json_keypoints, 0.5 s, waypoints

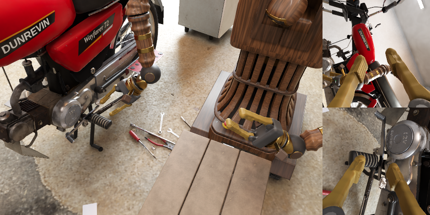R 469 -490 360, 47 -61 -64, -20 -78 60, 40. L 489 -34 540, 33 -80 50, -19 47 86, 35. Camera 991 -16 1064, -62 -30 -72, -45 89 1
{"right": {"points": [413.2, -416.4, 436.1, 475.3, -466.6, 341.6, 463.5, -513.1, 377.7]}, "left": {"points": [448.4, 61.4, 479.2, 483.3, -21.2, 563.5, 493.8, -46.9, 516.0]}}

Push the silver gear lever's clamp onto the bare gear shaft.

{"right": {"points": [412.6, -415.0, 437.1, 474.6, -465.0, 342.5, 462.9, -511.6, 378.5]}, "left": {"points": [448.5, 61.5, 479.3, 483.3, -21.2, 563.6, 493.9, -46.8, 516.1]}}
